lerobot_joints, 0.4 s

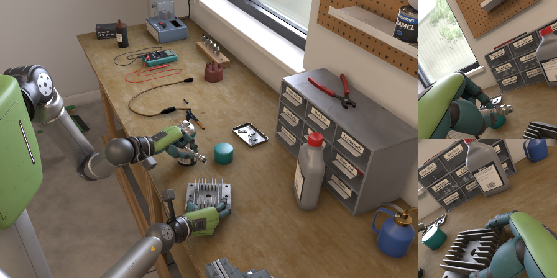R joints 57 20 -86 89 9 -16 128, 539 170 35, -11 91 -40, 99 12 1, 79, tips 16 2 125, 24 96 126, 7 96 125, -11 42 56, -22 42 51. L joints 11 13 -29 133 -54 -98 59, 483 256 144, 55 35 -76, -44 -66 -62, 0, tips 16 -36 124, 17 -56 126, 7 -45 63, -10 -43 56, -22 -42 51. Camera 682 -644 887, -13 79 -60, 99 16 -1
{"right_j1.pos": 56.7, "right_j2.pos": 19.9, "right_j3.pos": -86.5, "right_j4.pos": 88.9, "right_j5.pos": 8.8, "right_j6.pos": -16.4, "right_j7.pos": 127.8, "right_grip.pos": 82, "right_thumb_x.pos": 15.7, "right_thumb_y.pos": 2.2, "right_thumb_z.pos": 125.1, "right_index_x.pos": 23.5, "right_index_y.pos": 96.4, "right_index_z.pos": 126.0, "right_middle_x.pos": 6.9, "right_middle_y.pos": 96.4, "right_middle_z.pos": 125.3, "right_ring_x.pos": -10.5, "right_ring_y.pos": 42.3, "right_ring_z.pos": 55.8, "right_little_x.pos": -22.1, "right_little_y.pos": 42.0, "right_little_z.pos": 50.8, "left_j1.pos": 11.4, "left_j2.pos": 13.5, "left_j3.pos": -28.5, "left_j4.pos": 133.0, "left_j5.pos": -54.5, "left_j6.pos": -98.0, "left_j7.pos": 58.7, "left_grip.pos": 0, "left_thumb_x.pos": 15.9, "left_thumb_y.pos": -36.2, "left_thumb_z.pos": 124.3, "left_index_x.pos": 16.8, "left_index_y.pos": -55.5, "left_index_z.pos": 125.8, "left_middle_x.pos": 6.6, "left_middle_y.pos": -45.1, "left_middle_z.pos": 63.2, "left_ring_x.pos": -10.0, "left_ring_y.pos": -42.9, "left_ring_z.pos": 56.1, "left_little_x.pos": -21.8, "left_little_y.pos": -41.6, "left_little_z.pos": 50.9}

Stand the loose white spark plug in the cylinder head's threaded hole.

{"right_j1.pos": 56.7, "right_j2.pos": 19.9, "right_j3.pos": -86.5, "right_j4.pos": 88.9, "right_j5.pos": 8.9, "right_j6.pos": -16.4, "right_j7.pos": 127.9, "right_grip.pos": 67, "right_thumb_x.pos": 15.3, "right_thumb_y.pos": 12.1, "right_thumb_z.pos": 125.6, "right_index_x.pos": 23.3, "right_index_y.pos": 91.8, "right_index_z.pos": 126.8, "right_middle_x.pos": 6.5, "right_middle_y.pos": 90.4, "right_middle_z.pos": 125.5, "right_ring_x.pos": -10.8, "right_ring_y.pos": 42.5, "right_ring_z.pos": 55.6, "right_little_x.pos": -21.7, "right_little_y.pos": 42.0, "right_little_z.pos": 50.7, "left_j1.pos": 13.8, "left_j2.pos": 18.2, "left_j3.pos": -28.8, "left_j4.pos": 135.3, "left_j5.pos": -44.3, "left_j6.pos": -95.5, "left_j7.pos": 45.1, "left_grip.pos": 0, "left_thumb_x.pos": 18.4, "left_thumb_y.pos": -49.2, "left_thumb_z.pos": 119.6, "left_index_x.pos": 18.6, "left_index_y.pos": -42.7, "left_index_z.pos": 120.9, "left_middle_x.pos": 6.6, "left_middle_y.pos": -45.1, "left_middle_z.pos": 63.1, "left_ring_x.pos": -10.1, "left_ring_y.pos": -43.4, "left_ring_z.pos": 56.0, "left_little_x.pos": -21.4, "left_little_y.pos": -41.6, "left_little_z.pos": 50.9}
